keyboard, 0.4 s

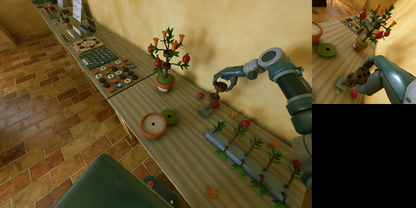R 354 430 450, 0 100 0, -66 0 76, 53, tips 15 14 124, 24 81 126, 6 81 126, -10 40 65, -21 39 58. Base. Camera 1513, 0 79 61, 100 0 0

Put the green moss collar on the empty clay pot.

> r9 w1 x16 thumb 0 3 -1 index 0 -4 -1 middle 0 -5 -1 ring 0 0 -2 little 1 1 -1
